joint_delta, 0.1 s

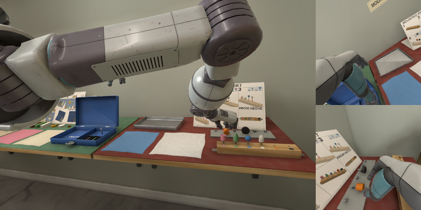R joints -32 106 24 100 29 -54 162, 721 -690 74, 64 1 -77, 3 -100 1, 17, tips 21 32 153, 23 84 155, 9 54 93. L joints 103 17 -58 108 48 -112 70, 688 -80 353, 0 0 -100, -100 0 0, 119, tips 22 14 152, 30 -130 154, 6 -130 154. Torso joints 475. Base. Camera -203 -653 412, 92 33 -21, 32 -94 -9

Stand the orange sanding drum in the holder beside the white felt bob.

R460528518458498549504499t500500500i500500500m500500500 L502500501499500500499500 T499 B500500500
